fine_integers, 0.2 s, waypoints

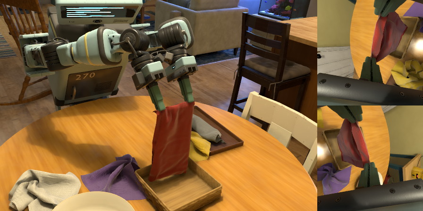R 770 -41 289, 62 10 -78, 78 5 63, 2. L 760 69 288, 62 -2 -78, -78 -5 -62, 2. Base. Camera 1450 -469 717, -75 47 -47, 51 86 5
76979,-4055,28947,17763,19336,7256,177,76030,6905,28762,-18851,18124,-6790,172,0,0,0

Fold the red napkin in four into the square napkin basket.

76340,-4135,28852,17992,19574,6937,287,75360,6855,28742,-19057,18329,-6508,232,-3,43,1
